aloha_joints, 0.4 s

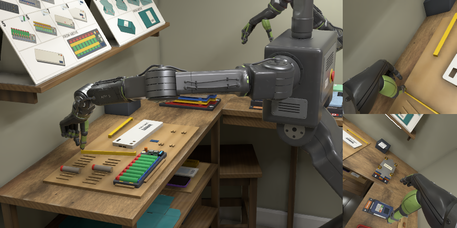R joints -39 76 92 136 99 -103 33, 267 -381 267, 0 0 -100, 100 0 0, 96, tips 15 -12 123, 21 106 124, 4 106 125, -13 107 122, -28 104 102. L joints 94 37 -115 53 118 -37 -17, 673 294 37, 0 -1 -100, -91 40 0, 8, tips 13 -30 125, 16 -62 125, 7 -44 74, -10 -40 66, -21 -39 59. Torso joints 343. Base. Camera -307 1585 721, 41 -84 -35, -90 -43 -3
[1.635, 0.650, -2.016, 0.932, 2.058, -0.650, -0.303, 0.08, 0.013, -0.030, 0.125, 0.016, -0.062, 0.125, 0.007, -0.044, 0.074, -0.010, -0.040, 0.066, -0.021, -0.039, 0.059, -0.686, 1.326, 1.602, 2.368, 1.722, -1.796, 0.569, 1.00, 0.015, -0.012, 0.123, 0.021, 0.106, 0.124, 0.004, 0.106, 0.125, -0.013, 0.107, 0.122, -0.028, 0.104, 0.102, 0.343, 0.000, 0.000, 0.000]

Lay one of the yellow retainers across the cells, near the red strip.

[1.625, 0.636, -2.016, 0.928, 2.052, -0.640, -0.293, 0.05, 0.017, -0.033, 0.125, 0.015, -0.061, 0.126, 0.007, -0.044, 0.074, -0.010, -0.040, 0.066, -0.021, -0.039, 0.059, -0.686, 1.328, 1.602, 2.367, 1.722, -1.796, 0.570, 1.00, 0.015, -0.012, 0.123, 0.021, 0.106, 0.124, 0.004, 0.106, 0.125, -0.013, 0.107, 0.122, -0.028, 0.104, 0.102, 0.343, 0.000, 0.000, 0.000]
